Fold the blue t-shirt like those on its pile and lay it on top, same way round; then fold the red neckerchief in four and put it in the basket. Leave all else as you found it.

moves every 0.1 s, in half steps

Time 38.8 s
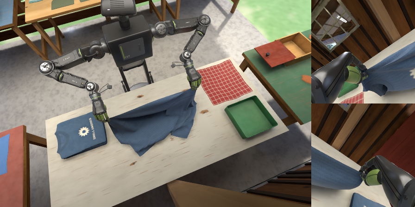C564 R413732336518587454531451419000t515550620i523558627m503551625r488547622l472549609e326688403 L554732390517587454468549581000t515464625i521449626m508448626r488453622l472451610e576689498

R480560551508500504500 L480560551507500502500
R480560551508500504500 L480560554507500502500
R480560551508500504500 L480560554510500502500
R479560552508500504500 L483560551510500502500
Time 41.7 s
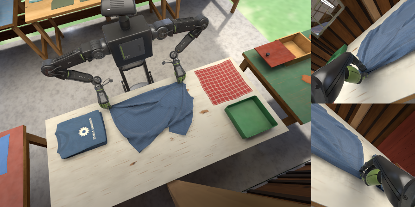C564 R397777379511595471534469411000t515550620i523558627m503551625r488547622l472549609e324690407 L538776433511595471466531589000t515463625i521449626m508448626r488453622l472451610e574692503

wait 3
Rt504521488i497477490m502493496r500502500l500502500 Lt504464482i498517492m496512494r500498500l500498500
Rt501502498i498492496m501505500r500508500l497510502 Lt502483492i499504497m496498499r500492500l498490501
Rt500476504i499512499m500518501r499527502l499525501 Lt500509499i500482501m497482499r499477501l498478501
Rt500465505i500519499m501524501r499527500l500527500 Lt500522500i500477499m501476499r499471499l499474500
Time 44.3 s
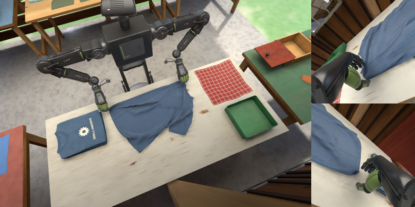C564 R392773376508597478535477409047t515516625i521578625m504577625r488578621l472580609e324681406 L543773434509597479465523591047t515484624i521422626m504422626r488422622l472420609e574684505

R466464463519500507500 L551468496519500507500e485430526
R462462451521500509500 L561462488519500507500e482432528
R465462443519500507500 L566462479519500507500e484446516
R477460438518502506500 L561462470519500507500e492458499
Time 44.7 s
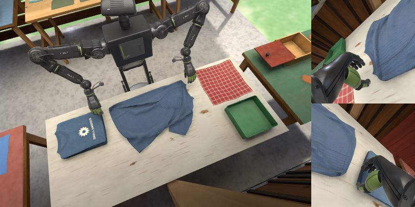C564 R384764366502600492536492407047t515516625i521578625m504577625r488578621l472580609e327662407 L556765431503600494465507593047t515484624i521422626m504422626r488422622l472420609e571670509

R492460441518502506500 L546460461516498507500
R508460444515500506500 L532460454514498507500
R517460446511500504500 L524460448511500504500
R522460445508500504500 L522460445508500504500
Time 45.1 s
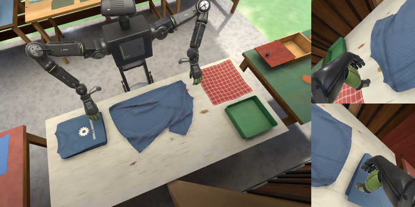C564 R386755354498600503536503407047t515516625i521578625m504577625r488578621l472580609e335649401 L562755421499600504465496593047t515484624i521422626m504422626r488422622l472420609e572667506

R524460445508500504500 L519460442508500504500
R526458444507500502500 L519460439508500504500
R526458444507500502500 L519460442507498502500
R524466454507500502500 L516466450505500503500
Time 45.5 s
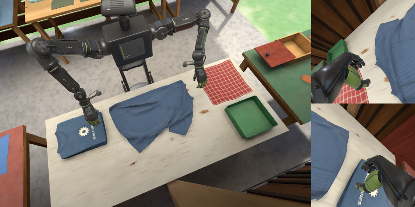C564 R391746342496600509536510407047t515516625i521578625m504577625r488578621l472580609e353635392 L566746409497600509464490593047t515484624i521422626m504422626r488422622l472420609e575681502

R518478469 L508478467504500502500
R510486481503502500500 L504486481503500500500
R504490486 L504488486
R502490487501500502500 L504490486501500502500
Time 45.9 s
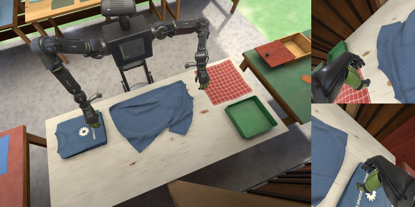C564 R394743337495599511535512407047t515516625i521578625m504577625r488578621l472580609e364629389 L568743404496599511465488593047t515484624i521422626m504422626r488422622l472420609e576694497

R504490486 L503490485
R505492488503500500500e516494497 L503490485503500500500
R507490486e509496498 L503490485
R509486482e504498499 L503490485
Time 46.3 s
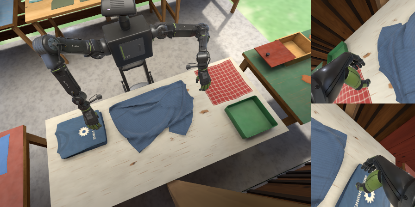C564 R395740334495599513535514407047t515516625i521578625m504577625r488578621l472580609e369627388 L569740400495599513465486593047t515484624i521422626m504422626r488422622l472420609e576700492

R510486484e496502501 L504488483
R511488485e474512503 L503488482500500500500
R510486487501500502500e459520504 L500486482
R508486485 L500486482503500500500
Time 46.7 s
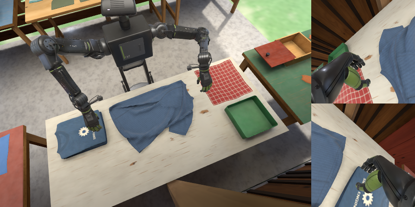C564 R397737331494599513535515408047t515516625i521578625m504577625r488578621l472580609e364630389 L569737396495599514465486593047t515484624i521422626m504422626r488422622l472420609e576704487

R513484481e469522500 L501484476
R529474473502500499500e466530494 L499474459
R541464465503500500500e471534488 L492464447501500502500
R547460463e489530481 L487460441
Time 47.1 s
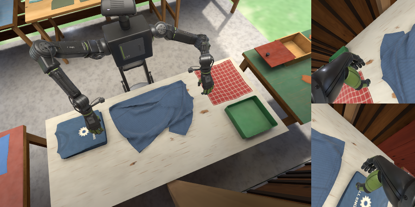C564 R404730324494599515535516408047t515516625i521578625m504577625r488578621l472580609e358635387 L569731387494599515465484592047t515484624i521422626m504422626r488422622l472420609e575709474

R547462466503500500500e499526477 L485464442503500500500
R543468474e508520478 L487468451
R536474480e510514481 L488474461
R527480488500500500500e508510485 L488482473500500500500
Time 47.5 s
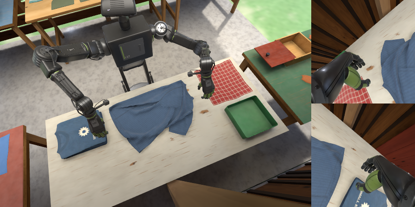C564 R413724318494598516535517408047t515516625i521578625m504577625r488578621l472580609e359640383 L566724376494598516465483592047t515484624i521422626m504422626r488422622l472420609e573709458

R518488493e505506490 L491488484
R507496499
L498498501
L500498503
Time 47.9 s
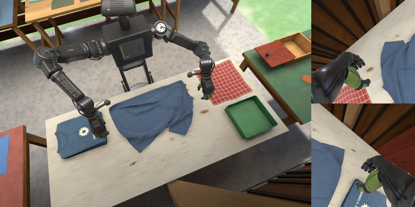C564 R415723318494598516535517408047t515516625i521578625m504577625r488578621l472580609e360641382 L565723375494598516465482592047t515484624i521422626m504422626r488422622l472420609e572708455

hold
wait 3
L498500504
hold
hold
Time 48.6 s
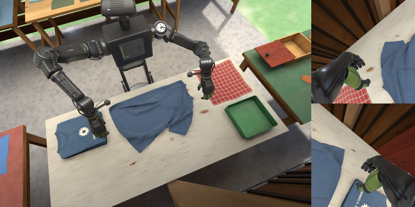C564 R415723317494598516535517408047t515516625i521578625m504577625r488578621l472580609e360641382 L565723375494598516465483592047t515484624i521422626m504422626r488422622l472420609e572708455

hold
R497500503
R493498501
R481494496497504500500
R467488489496508498500
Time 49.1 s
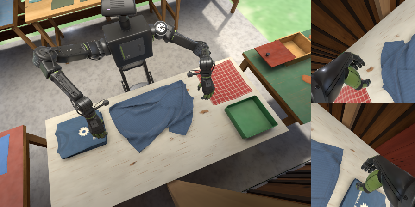C564 R412722316494599515534516407047t515516625i521578625m504577625r488578621l472580609e358641382 L565723375494598516465483592047t515484624i521422626m504422626r488422622l472420609e572708455

R452484486495510497500
R437482485493514495500
R426482484492516494500
R416484484492518494500e452516536
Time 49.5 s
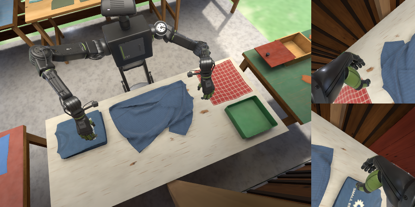C564 R398718312500599510524510403047t515516625i521578625m504577625r488578621l472580609e350643388 L565723375494598516465483592047t515484624i521422626m504422626r488422622l472420609e572708455

R409488485491520492500e449522538
R404492489492520491500e444534539
R403504493492520488500e443544541
R407518498494520487500e443558541 L498502501
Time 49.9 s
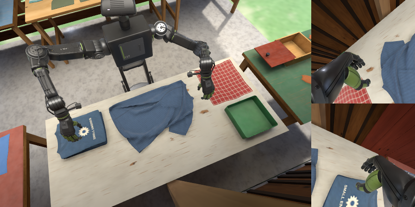C564 R378717310510599504509503400047t515516625i521578625m504577625r488578621l472580609e337651397 L565723375494598516465483592047t515484624i521422626m504422626r488422622l472420609e572708455

R419530503497518484500e447568537
R433542504499516483500e455576533
R451556504500514482500e464586523
R476570502502510480500e473596515
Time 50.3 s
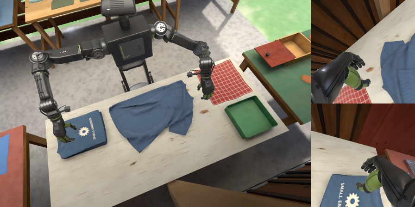C564 R366728310524597502498502400047t515516625i521578625m504577625r488578621l472580609e327668404 L565723375494598516465483592047t515484624i521422626m504422626r488422622l472420609e572708455

R499578498500504482500e484606500
R520588493501496486500
R541588489504490492500e516608473
R557590486505486496500e530606467
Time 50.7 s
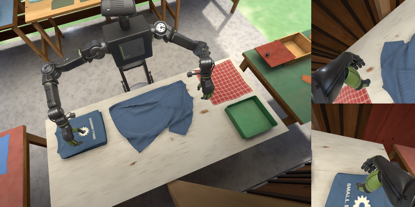C564 R372746308533594505503504400047t515516625i521578625m504577625r488578621l472580609e327691402 L565723375494598516465483592047t515484624i521422626m504422626r488422622l472420609e572708455

R578582481503480500500e543596458
R598574480501476504500e557586449
R615560479498472504500e566572445
R627546479497470505500e574560442
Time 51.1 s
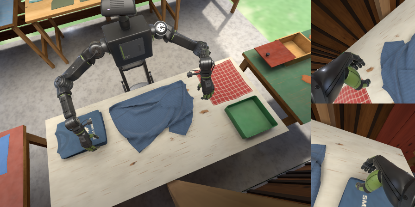C564 R395761303529595512522505403047t515516625i521578625m504577625r488578621l472580609e339710391 L565723375494598516465483592047t515484624i521422626m504422626r488422622l472420609e572708455

R632532483496468508500e579546441
R636516485493468511500e584534442
R632504488491468511500e584524447
R627494492489468512500e582510452
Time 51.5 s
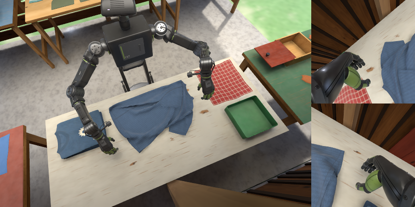C564 R424764300518597513546503411047t515516625i521578625m504577625r488578621l472580609e357718378 L565723375494598516465483592047t515484624i521422626m504422626r488422622l472420609e572708455

R618486494488470513500e579502454
R607478496488472513500e574496461
R597478500489476512500e567490467
R582476501488480510500
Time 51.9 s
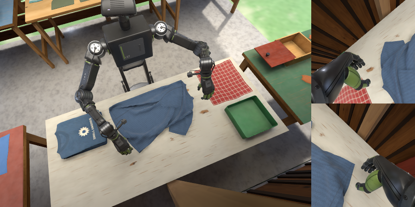C564 R447760299506600507563501422047t515516625i521578625m504577625r488578621l472580609e374718369 L565723375494598516465483592047t515484624i521422626m504422626r488422622l472420609e572708455

R567478501489482509500
R552480503491486508500
R539484503492490506500
R524490503494492502500
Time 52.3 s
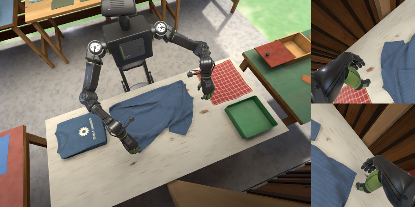C564 R457755299500600501570500429047t515516625i521578625m504577625r488578621l472580609e383715366 L565723375494598516465483592047t515484624i521422626m504422626r488422622l472420609e572708455

R510496502
hold
R498500501500500500500
hold
hold
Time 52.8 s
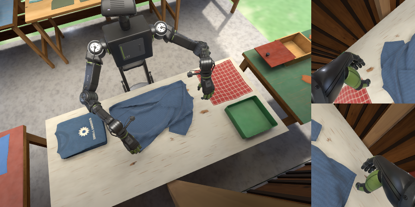C564 R458755299500600500571500429047t515516625i521578625m504577625r488578621l472580609e384715366 L565723375494598516465483592047t515484624i521422626m504422626r488422622l472420609e572708455

R498504501t500504499i500498500m500499500r500498500l500497500 L488504486500504500500t500495500i500502500m500501500r500502500l500502500
R498508501t501514498i500493500m500496500 L474510467497510500500t501488499i500506499m500503499
R498514501t500506499i500497500m500498500 L461518444494516500500t500494500i500503500m500502500
R500516503t501515497i500492499m500495499 L451526429493520498500t500502500m500502500
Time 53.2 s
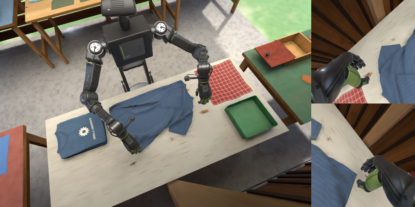C564 R458757299500600500571500429035t516525623i521573625m504575625r488576622l472578609e384716366 L559726365495599514474485595036t515476624i521426625m504424625r488424622l472422609e569710449

R500518503t499494501i500502500m500501500 L448534426492524499500
R498518501m500501500 L451540429492524499500
R498518501 L452544433492524499500
R498516501 L456546438492524499500
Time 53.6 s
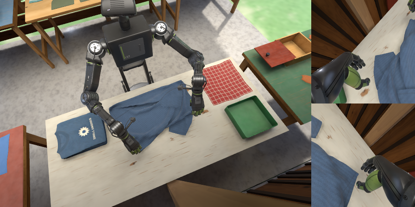C564 R458761299500600500571500429040t515520624i521575625m504575625r488576622l472577609e384717366 L548734349498600510492490599041t515481624i521425626m504425625r488424622l472422609e562714439

R500518503 L459554445492526499500
R500518503 L463556450490524498500
R500518503 L468558456489524499500
R498516501 L471560459492524499500
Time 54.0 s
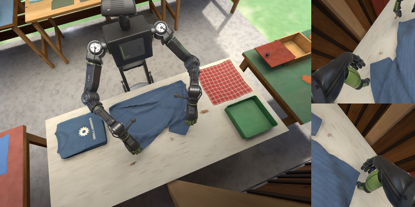C564 R458765299500600500571500429041t515519624i521575625m504575625r488576622l472577609e385719367 L541747338500600503511497599041t515482624i521425626m504425625r488424622l472422609e556718433

R498518501 L473564465493522501500
R498518501 L474568469494520500500
R500518503 L479576476497516500500
R501516502 L485578479497514500500
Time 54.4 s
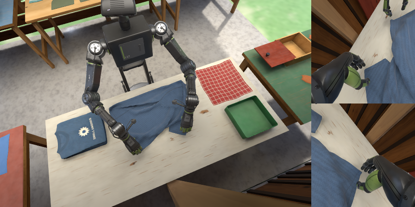C564 R458769299500600500571500429041t515519624i521575625m504575625r488576622l472577609e385720368 L536762331500600501524499597041t515482624i521425626m504425625r488424622l472422609e549723429

R501514502 L488564486497510500500
R498510501 L492546494500508500500
L496524498
hold
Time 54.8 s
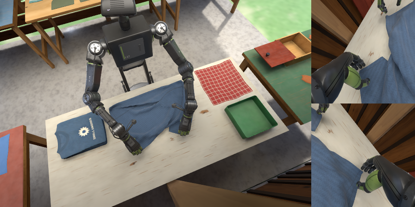C564 R458770299500600500571500429041t515519624i521575625m504575625r488576622l472577609e385721368 L534770329500600501529499596041t515482624i521425626m504425625r488424622l472422609e545725427

hold
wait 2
R501502502 L498502501
R501512502 L500512500
R504524502 L500522500499500498500
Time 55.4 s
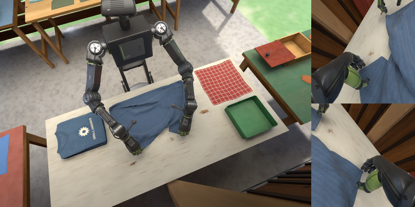C564 R458772299500600500571500429041t515519624i521575625m504575625r488576622l472577609e386721368 L535772329500600501529499596041t515482624i521425626m504425625r488424622l472422609e545725426

R506528500500502500500 L500528503
R506528500 L500528503
R505530503 L500528500
R504528502 L500526500
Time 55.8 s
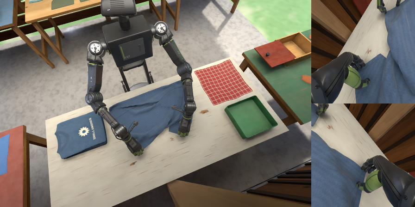C564 R459778299500600500570500429041t515519624i521575625m504575625r488576622l472577609e388724369 L534778329500600500529500596041t515482624i521425626m504425625r488424622l472422609e543727426

R503520500 L498518501497500500500
R501510502 L500512503i500499500
R500508503 L501512504
Rt501500500 Li501498500m500499500
R500510503 L500510503m500498500
Rm500501501 Li501497500
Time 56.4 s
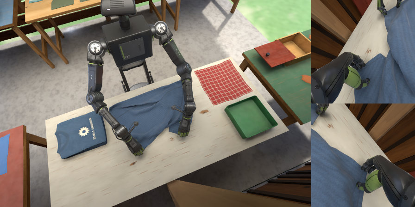C564 R460779299500600500570500429042t514518624i521575625m504575625r488576622l472577609e390724369 L534778328500600499529501596041t515482624i521426625m504425625r488424622l472422609e542728426

Lm500498501
R500508503 L500508503t500499501
Ri501501501
Rt502501501
Rm499502501
Rt502501500 Li499500500
R500510503501500502500 Li499501500
hold
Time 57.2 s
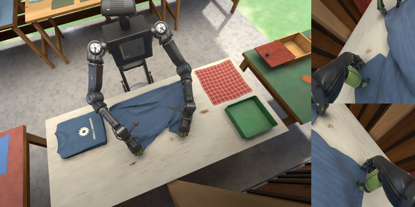C564 R460779298500600500570500429041t515518625i521575626m504575625r488576622l472577609e390724369 L534778328500600499529501596042t515481625i521424625m504425625r488424622l472422609e542727426

Rt501506500i500494500m500496500r500495500l500494500 Lt500494499i500504500m500504500r500505500l500505500
Rt500505500m500495500 Li500504500m500505500
Ri500493500m500495500r500495500l500494500 Li500504500m500505500r500506500l500505500
Rt499505500i500493499m500495500r500495500l500495500 Lt500496500i500504500m500505500r500506500l500505500
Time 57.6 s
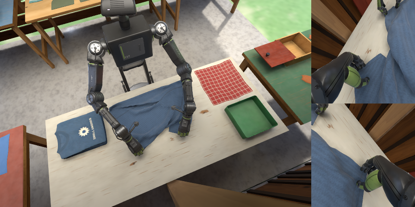C564 R460779298500600500570500429033t515522625i521570626m504570625r488571621l472572609e390724369 L534778328500600499529501596034t515478624i521428625m504429625r488429622l472427609e542727426

R495508504i500493499m500495500r500495500l500495500 Lt500496500i500504500m500505500r500506500l500505500
Rt500505500i500493500m500495500r500495500l500495500 Li500504500m500505500r500506500l500505500
Rt500506500i500495500m500495500r500495500l500495500 Lt501495500i500504500m500505500r500506500l500505500
Rt500506500i500495500m500495500r500495500l500495500 Li500504500m500504500r500506500l500505500
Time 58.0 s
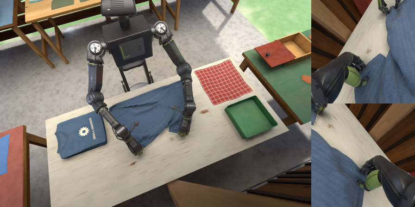C564 R460779299500600500570500429023t515525625i521562626m504564625r488565622l472566609e390724369 L534778328500600499529501596027t514476624i521432625m504435625r488436622l472433609e542728426

R498510501t500506500i500494500m500495500r500495500l500495500 Lt501495500i500504500m500504500r500506500l500505500
Rt500506500i500494500m500495500r500495500l500495500 Lt500495500i500504500m500504500r500506500l500505500
Rt500507499i500494499m500495500r500495500l501495500 L500508503t500494500i500504500m500504500r500506500l500505500
R497510503t500508499i500493499m500495500r500495500l501495500 Lt500494500i500505500m500504500r500506499l501505500
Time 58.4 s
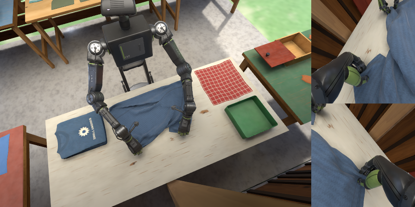C564 R460779299500600500570500429012t515530625i521556626m504558625r488559622l472559609e390724369 L534778328500600499529501596019t514472625i521437625m504440625r488444622l472439609e542727426

R497508503t500507499m500495500r500495500l500495500 Lt501493499i500505500m500504500r500506499l501505500
R497508503t500506500i500496500m500495500r500495500l500496500 Lt501493499i500505500m500504500r500506500l500505500
Rt500506500i500495499m500495500r500495500l500495500 Lt501493499i500505500m500504500r500505500l500505500
Rt500501499i500495499m500495500r500495500l500495500 Li500505500m500504500r500504500l500505500
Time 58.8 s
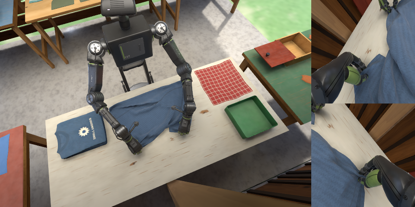C564 R460779299500600500570500429003t515534625i521551626m504553625r488553622l472554609e390724369 L534778328500600499529501596008t515466624i521443625m504445625r488451622l472445609e542728426

R497510503m500494500r500495500l500495500 Lt500495500i500505500m500504500l500505500
Rt501509498i499497499m500498499r500495500 Lt500495500i500506500m500504500l500504500
Rt503525492i498490496m501496497 Lt500494500i500506499m500504500
Rt505538483i498484492m501493495 Lt500498499i500507498m500505500
